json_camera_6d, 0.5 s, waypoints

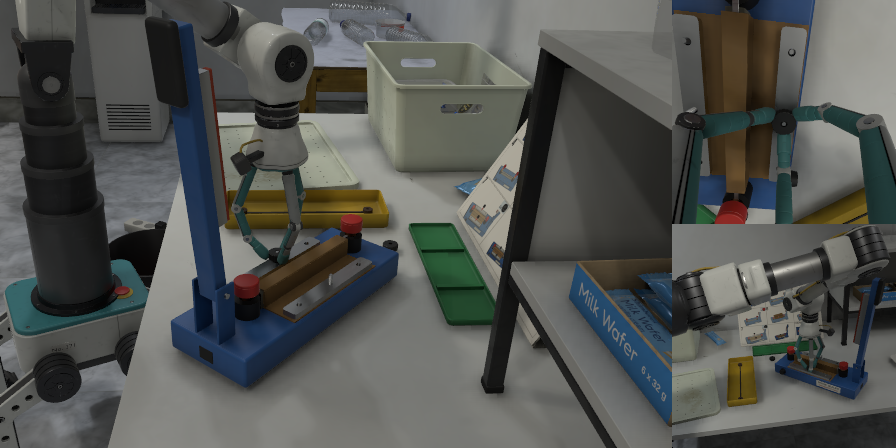R -87 42 1025, -4 89 46, -49 -42 77, 20, tips 0 -16 199, 14 8 199, -14 8 199. Base. Camera 1282, 4 -89 -45
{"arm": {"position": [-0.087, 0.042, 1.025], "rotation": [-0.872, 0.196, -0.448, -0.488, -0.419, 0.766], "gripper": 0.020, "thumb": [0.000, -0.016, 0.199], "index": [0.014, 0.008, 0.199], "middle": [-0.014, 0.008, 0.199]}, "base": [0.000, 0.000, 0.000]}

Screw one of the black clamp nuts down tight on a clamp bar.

{"arm": {"position": [-0.088, 0.042, 1.026], "rotation": [-0.757, -0.327, 0.565, 0.652, -0.326, 0.685], "gripper": 0.005, "thumb": [0.000, -0.004, 0.195], "index": [-0.003, 0.000, 0.193], "middle": [0.003, -0.002, 0.192]}, "base": [0.000, 0.000, 0.000]}
